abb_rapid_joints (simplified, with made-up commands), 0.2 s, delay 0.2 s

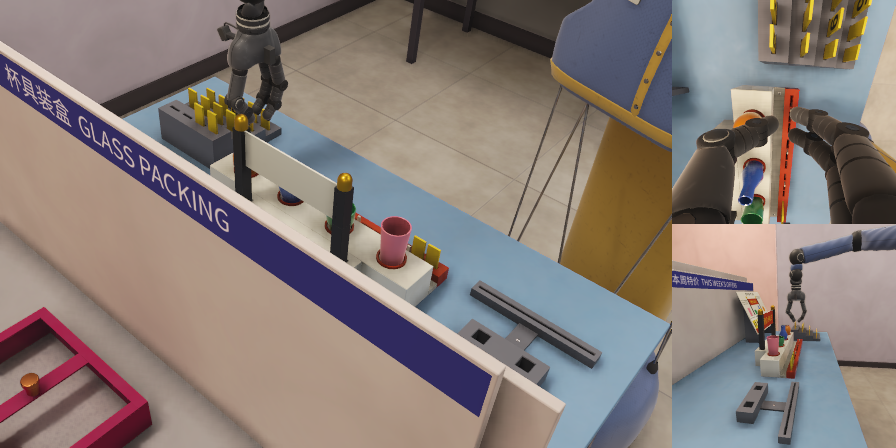R joints 112 52 -121 104 -74 10 -55, 740 -397 169, -2 0 -100, -97 -26 2, 13, tips 0 -18 177, 15 17 178, -15 17 178. Torso joints 694. Base. Camera 1329 681 942, -45 -61 -65, -83 56 6
MoveAbsJ [112.2,51.8,-121.3,104.3,-74.4,9.9,-54.7], v10, fine, tool0;
g_MoveTo 12.7;
Set_thumb [0.0,-18.3,176.7];
Set_index [15.2,17.0,178.3];
Set_middle [-15.2,16.7,178.0];
Set_torso [694.2];
Set_base [0.0,0.0,0.0];

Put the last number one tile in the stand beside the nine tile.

MoveAbsJ [112.9,53.6,-124.1,94.1,-74.6,11.7,-66.7], v300, fine, tool0;
g_MoveTo 12.8;
Set_thumb [0.0,-18.0,176.7];
Set_index [15.2,17.5,178.3];
